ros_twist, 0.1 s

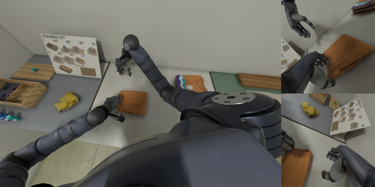R 530 -117 169, -19 -15 -97, 76 61 -24, 46, tips 15 16 124, 21 78 126, 4 78 125, -13 78 122, -28 80 109. L 380 7 61, 8 -6 -100, -79 61 -10, 58, tips 15 -11 124, 21 -83 125, 4 -83 125, -13 -83 122, -27 -86 110. Base. Head -25 60. Camera 111 -28 638, 45 -21 -87, -42 -91 0

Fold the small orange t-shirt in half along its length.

right_twist: {linear: {x: 0.000, y: 0.000, z: 0.000}, angular: {x: 0.00, y: 0.00, z: 0.00}}
right_gripper: {position: 0.046}
right_thumb: {thumb_x: 0.000, thumb_y: 0.000, thumb_z: 0.000}
right_index: {index_x: 0.000, index_y: 0.000, index_z: 0.000}
right_middle: {middle_x: 0.000, middle_y: 0.000, middle_z: 0.000}
right_ring: {ring_x: 0.000, ring_y: 0.000, ring_z: 0.000}
right_little: {little_x: 0.000, little_y: 0.000, little_z: 0.000}
left_twist: {linear: {x: 0.005, y: -0.016, z: -0.015}, angular: {x: 0.19, y: 0.16, z: 0.12}}
left_gripper: {position: 0.058}
left_thumb: {thumb_x: 0.000, thumb_y: 0.000, thumb_z: 0.000}
left_index: {index_x: 0.000, index_y: 0.000, index_z: 0.000}
left_middle: {middle_x: 0.000, middle_y: 0.000, middle_z: 0.000}
left_ring: {ring_x: 0.000, ring_y: 0.000, ring_z: 0.000}
left_little: {little_x: 0.000, little_y: 0.000, little_z: 0.000}
cmd_vel: {linear: {x: 0.000, y: 0.000}, angular: {z: 0.00}}
head: {pan: 0.00, tilt: 0.00}
